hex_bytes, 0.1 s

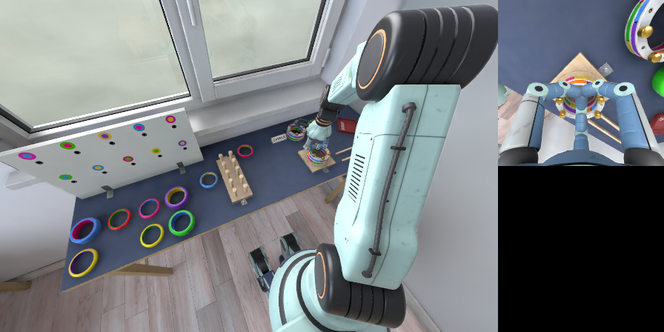R 281 581 492, 0 100 0, 78 0 63, 0, tips 0 -7 132, 7 3 132, -5 4 131. Base. Camera 640, 0 83 56, 100 0 0

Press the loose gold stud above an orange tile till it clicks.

7A67CC7D6800800800FFF800800800800800800800800800800800800
